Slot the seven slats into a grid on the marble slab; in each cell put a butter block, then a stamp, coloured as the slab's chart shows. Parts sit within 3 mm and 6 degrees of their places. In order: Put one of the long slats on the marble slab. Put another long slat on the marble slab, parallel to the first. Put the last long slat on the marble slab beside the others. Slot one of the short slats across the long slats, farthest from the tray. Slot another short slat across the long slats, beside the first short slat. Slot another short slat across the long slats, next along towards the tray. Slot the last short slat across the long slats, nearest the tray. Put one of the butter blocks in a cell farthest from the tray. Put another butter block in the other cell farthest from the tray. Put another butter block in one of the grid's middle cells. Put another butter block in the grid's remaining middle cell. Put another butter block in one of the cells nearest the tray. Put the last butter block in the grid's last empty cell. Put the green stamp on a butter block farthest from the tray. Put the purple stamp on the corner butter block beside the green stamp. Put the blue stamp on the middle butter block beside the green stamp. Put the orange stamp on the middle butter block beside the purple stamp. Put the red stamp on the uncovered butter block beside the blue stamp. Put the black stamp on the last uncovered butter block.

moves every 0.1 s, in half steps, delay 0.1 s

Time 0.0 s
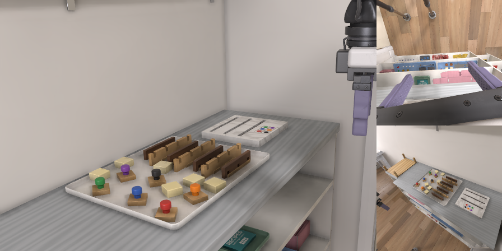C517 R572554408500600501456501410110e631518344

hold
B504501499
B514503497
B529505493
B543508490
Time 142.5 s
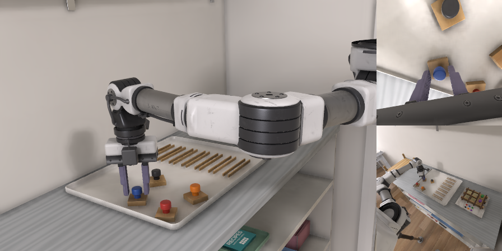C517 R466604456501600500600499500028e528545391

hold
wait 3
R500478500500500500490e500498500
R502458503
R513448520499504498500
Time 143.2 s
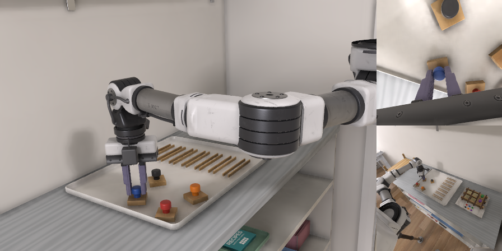C517 R466603456501600500600499500022e529545391

R525450544499506498500
R539460570497510499500
R545472588497512499500
R550486596498514497500
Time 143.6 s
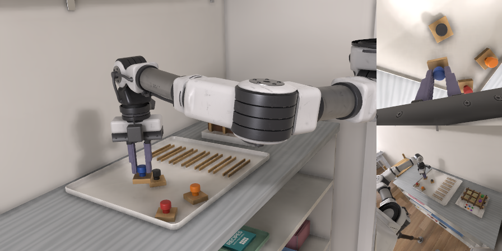C517 R471593464501600499600499496022e526539394

R553492597498514497500
R554494598498514497500
R554494598497514499500
R551492598497512499500
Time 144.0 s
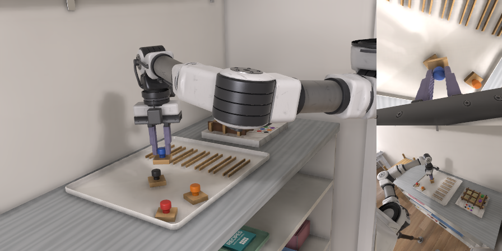C517 R482590484503600497599496485022e520537405

R553492597499512498500
R553492597499514498500
R554492598499514498500
R552490600497514499500
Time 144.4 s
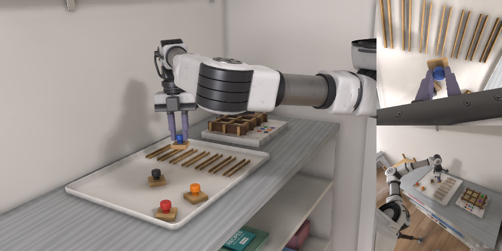C517 R493589504504600495597495476022e514534420

R551490598497514499500
R553490597499514498500
R553490597498514497500e493502596
R553490597497514499500
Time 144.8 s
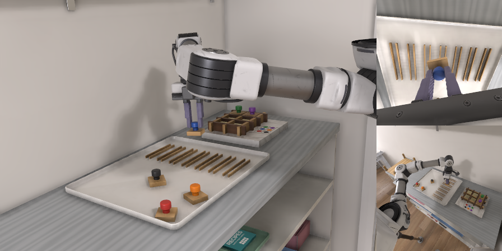C517 R504587525504600492594494466022e510532440

R553492597497514499500
R553490597497514499500
R553492597499512498500
R553492597499512498500
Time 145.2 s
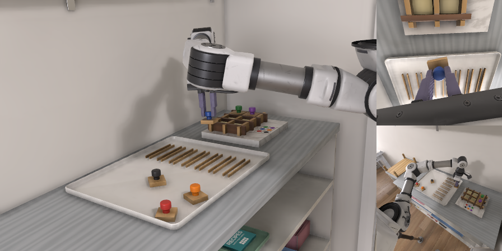C517 R515585545504599489590492457022e511532461

R551494598497514499500
R551498598497514499500
R552504595498514501500
R546514587500512500500
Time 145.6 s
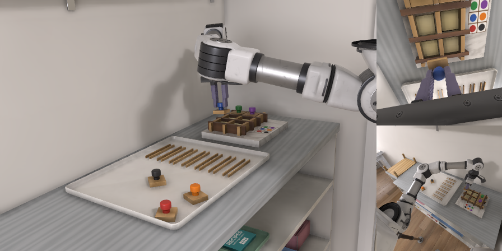C517 R525584566504599486585490449022e518531484

R540522572500510500500
R526528550500506500500
R513526529500504500500
R505516511
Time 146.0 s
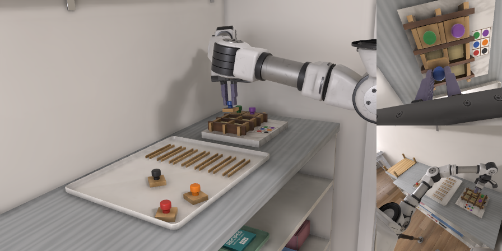C517 R534588581503599485581489443022e527534500

R501506502
hold
hold
R499506498
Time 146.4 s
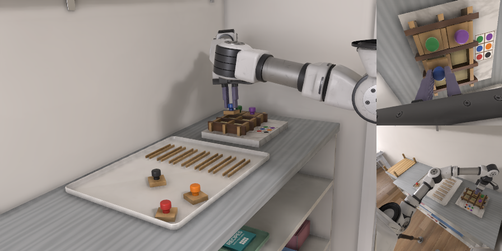C517 R534590582502599485581489442022e527535501

R499510498498498501500
R497510499
R498508501
R499504503
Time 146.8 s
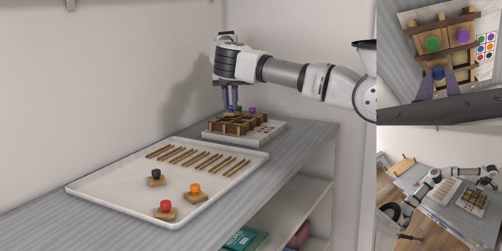C517 R534592582502599484582489443022e527536501

R500504504502500499500
R500506504506500501500
R500510500511500503500
R499512494518500503500
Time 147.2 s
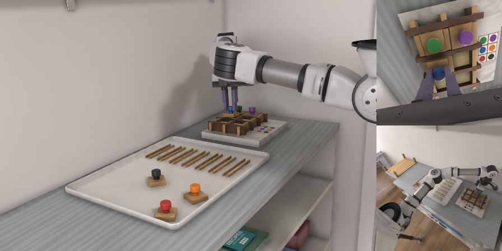C517 R534593583502599486582490443022e527536501

R500514493521500504500
R500508496515500502500
hold
hold
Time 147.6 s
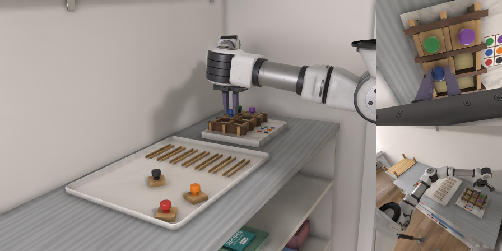C517 R534595582500600499582499442022e522537493

hold
R502500499500500500516
hold
R500500500
